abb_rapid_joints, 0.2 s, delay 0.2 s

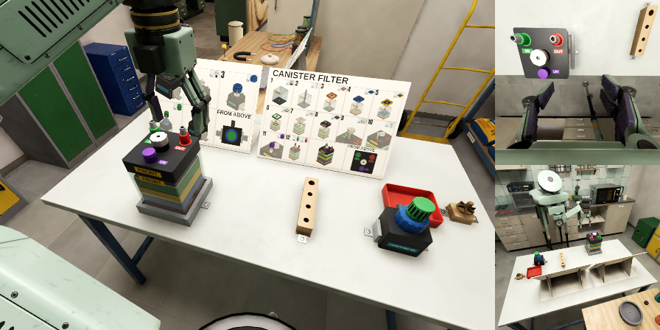R joints -75 115 60 98 58 113 -20, 616 129 322, 0 0 -100, -29 -96 0, 80. Torso joints 605. Base. Head 0 44. Camera 238 0 559, 73 0 -69, 0 -100 0
MoveAbsJ [-74.8,115.2,60.2,98.4,58.3,112.9,-19.9], vmax, fine, tool0;
g_MoveTo 79.9;
Set_torso [604.5];
Set_base [0.0,0.0,0.0];
Set_head [0.0,43.5];

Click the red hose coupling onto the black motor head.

Stop;
